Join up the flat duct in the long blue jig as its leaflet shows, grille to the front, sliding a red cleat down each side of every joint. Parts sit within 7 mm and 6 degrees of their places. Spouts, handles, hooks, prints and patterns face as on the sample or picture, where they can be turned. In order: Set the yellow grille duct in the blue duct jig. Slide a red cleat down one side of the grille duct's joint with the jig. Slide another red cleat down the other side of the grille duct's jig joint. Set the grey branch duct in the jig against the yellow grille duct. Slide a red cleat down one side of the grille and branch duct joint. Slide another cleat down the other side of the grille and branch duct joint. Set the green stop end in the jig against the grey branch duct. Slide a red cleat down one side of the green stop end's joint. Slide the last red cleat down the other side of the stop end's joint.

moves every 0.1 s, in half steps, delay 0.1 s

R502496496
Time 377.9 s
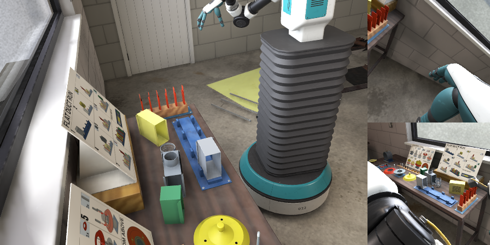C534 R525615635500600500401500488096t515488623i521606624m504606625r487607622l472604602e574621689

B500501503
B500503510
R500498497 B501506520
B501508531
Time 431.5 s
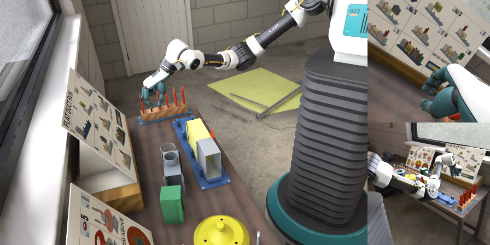C534 R455643497493599489404490475014t515532624i524561625m506561625r490540566l479539559e549619547

R447504598497500500500
R451502600
R452502597497498500500
R456504593
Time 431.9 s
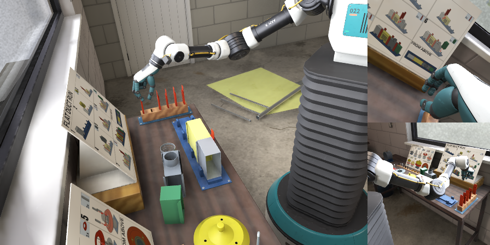C534 R444645517494599487404491474014t515532624i524561625m506561625r490540566l479539559e545611555

R462502581499500498500
R473500562
R486498537500500500500
R497498515
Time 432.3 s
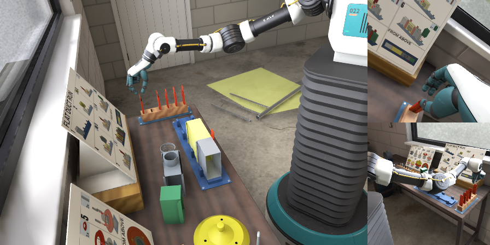C534 R436646532495599486404492474014t515532624i524561625m506561625r490540566l479539559e541604553

R502496503
hold
hold
hold
hold
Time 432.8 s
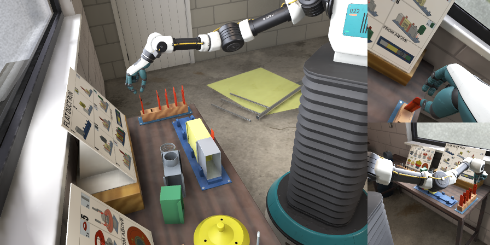C534 R435646533495599486404491474014t515532624i524561625m506561625r490540566l479539559e541604552

R507494499
R510494500
hold
hold
hold
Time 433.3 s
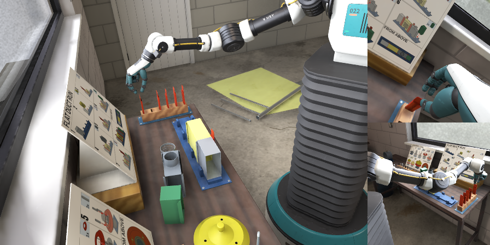C534 R436646533495599486404491474014t515532624i524561625m506561625r490540566l479539559e542604554

hold
R504512499
R506528501497500500500
R507538499
R506534501
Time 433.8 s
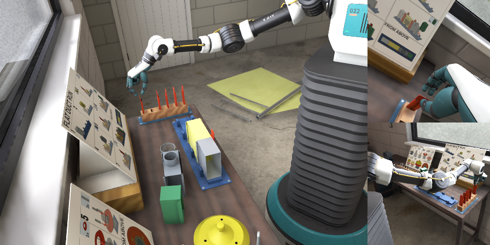C534 R436651533495599485404491474014t515532624i524561625m506561625r490540566l479539559e542605552

R504522499
hold
R507496499
Rt500505500i500496500m500495500
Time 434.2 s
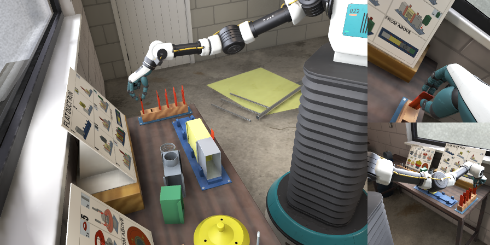C534 R435655532495599485404491474014t515532624i524561625m506561625r490540566l479539559e542606550

hold
Rt500505500i500496500m500495500
Rt500504500i499496500m500495500
Rt500504500i500496500m500495500
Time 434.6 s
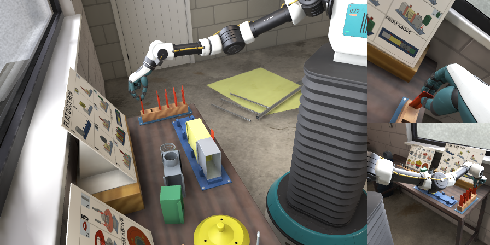C534 R436655532495599485404491474003t515538624i524556625m506555626r490540566l479539559e542606551

Rt500504500i500496500m500495500
Rt499500500i500496500m500499500
Rt500505498i499499499m500497498
Rt501513495i498496498m500494496r500500497l500501498
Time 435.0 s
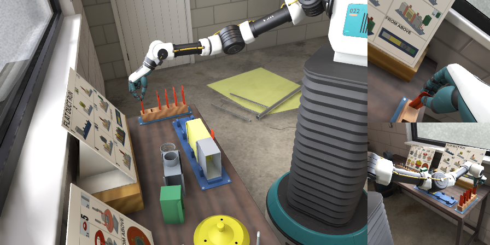C534 R436655532495599485404491474000t515539625i524553625m506553626r490540566l479539559e542606551

Rt502520492i498493497m499491495l501500497
Rt502520492i498492497m499490495r500500497l501500497
Rr500500497l501500497
Rr500500497
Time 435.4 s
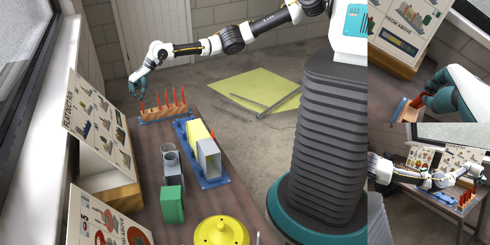C534 R436655532495599485404491474000t515542624i523553625m506553625r490540562l479539556e542606551

R506494501t502518493r500500497l500500498
Rr500500497l500500498
R506492501
Rr500501498l500501498
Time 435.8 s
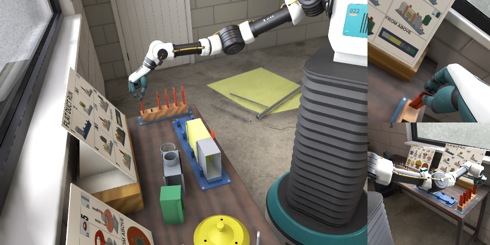C534 R435655532495599485404491474000t515542624i523553625m507553625r491540559l479539553e542606551

R507494502
hold
Rm499490494r499501499l500501499
R506484501t504528486i498487494m498485491
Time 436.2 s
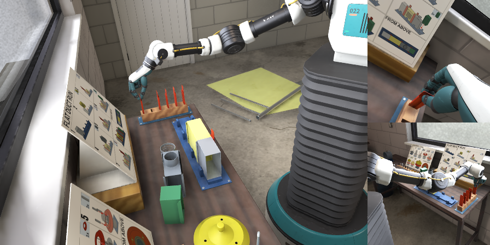C534 R436655533495599485404491474000t515542624i523553625m507553625r490541558l479540552e542606551

R506462501t505536479i496483491m498480488r499501499l500501499
R509436495t505537478i496483491m497480488r500501499
R516414485t505538477m497480487
R530416461i493485492r500502499
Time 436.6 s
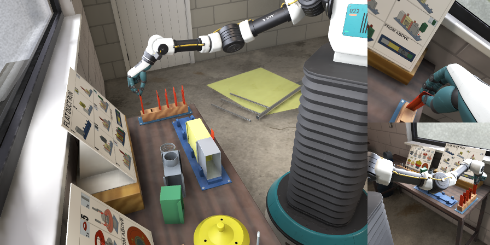C534 R436644531495599485404491474000t515543624i523553625m506552625r490542556l478541551e542605555

R549442430t506537478i496482491
R565468408500500497500
R569476400i492485492
R567476398
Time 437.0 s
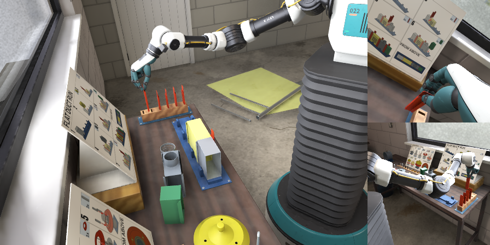C534 R447636515496599485404492474000t516542624i527552624m507552625r490543556l478541551e545609559

R567476398
R566476399500500497500
R566474399
R567476398
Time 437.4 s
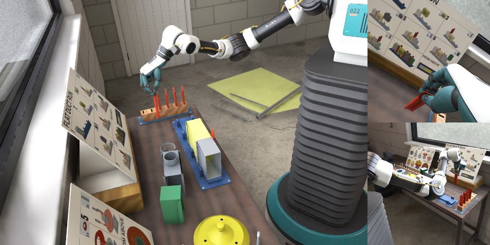C534 R460632495497599485404493475000t516542624i528551624m507553625r490543556l478541551e548617548

R567476398
R567474398500500497500
R566474399
R566474399
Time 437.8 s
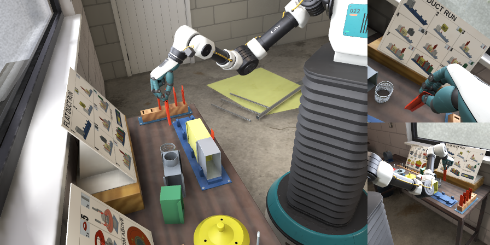C534 R473627474498599486403494475000t516542624i528551624m507552625r490543556l478541551e553624528

R566474399t506538477i492484492m497479487
R565476402
R565478405502500499500
R557480417t507537478i497480490
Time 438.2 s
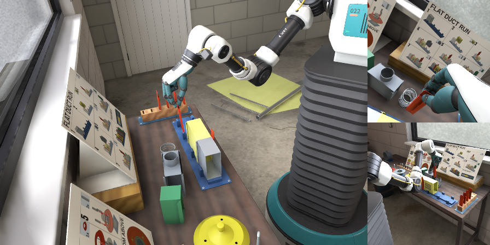C534 R486623454498599486403495475000t516543624i520554625m507551625r490543556l478541551e562625506

R543482435
R527488460m498482488
R515492483499500498500
hold
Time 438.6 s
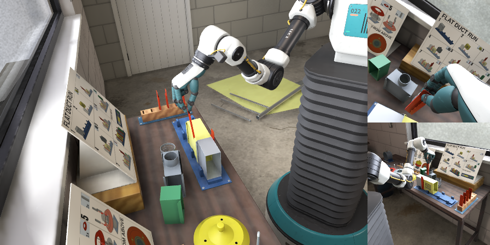C534 R492621445499599486403495475000t517543624i524554625m506551625r490543556l478541551e567623496

R503496500
hold
R504498499501498502500t504537478
R503508500499490506500
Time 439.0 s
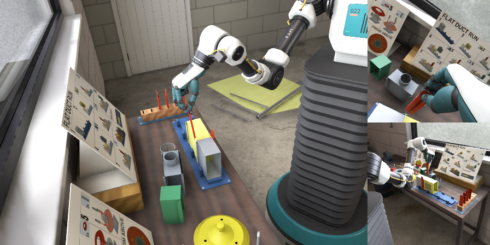C534 R492621445499599486403495474000t517543624i524554625m506551625r490543556l478541551e567623496

R502518503496482511500
R504524505496486508500
R507520502498494504500
R512512503
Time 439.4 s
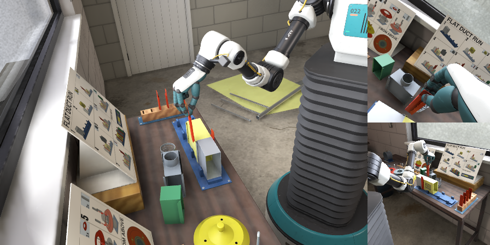C534 R492626445496599484406490466000t517543624i524553625m506551625r490543556l478541551e568627501

R517506502
R518500504
R515502503
R510506503
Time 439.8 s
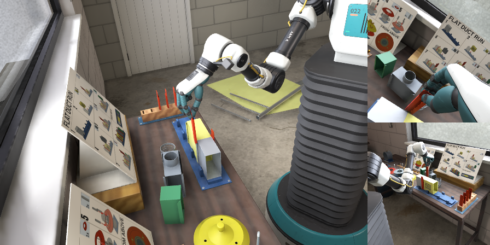C534 R495627446495599484406490466000t517543624i524553625m506551625r490543556l478541551e570630501

R506512501
R503514500t503537478
R503516500
R504518502
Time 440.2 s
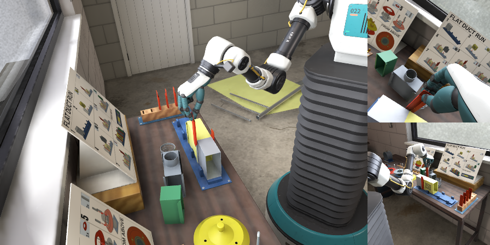C534 R495630446495599484406489466000t516543624i524553625m506551625r490543556l478541551e571631502

R504522502
R503518500
hold
hold
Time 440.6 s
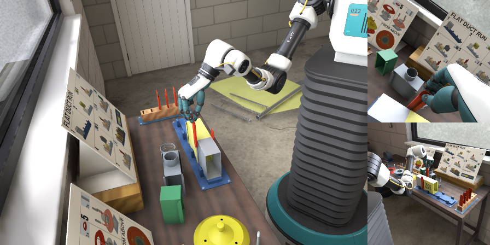C534 R495632446495599484406489466000t516543624i524553625m506551625r490543556l478541551e572632503

hold
R504518499500498500500
R504530499500498503500
R504544502499500506500
R507552502499506506500t502536479m498482489
